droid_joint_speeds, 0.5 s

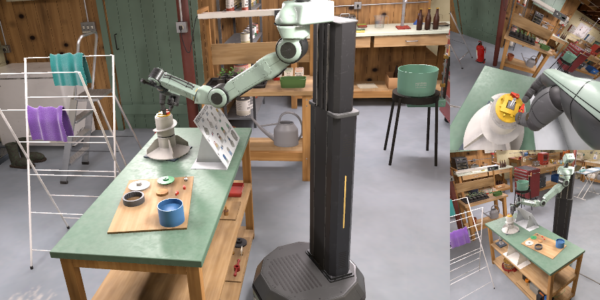R joints 40 51 59 -41 -102 92, 547 -566 258, 12 -17 -98, -75 -66 2, 17, tips 20 31 148, 21 80 150, 8 53 78, -13 51 70. Torso joints 704. Base. Camera 888 1737 982, -25 -89 -39, -95 30 -7

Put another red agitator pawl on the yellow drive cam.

[-0.01, 0.04, 0.10, 0.04, -0.11, -0.22, 0.82, -0.002, -0.004, 0.000, -0.002, 0.007, 0.000, -0.001, -0.002, 0.019, 0.000, -0.003, 0.015, 0.000, 0.000, 0.000, 0.000]
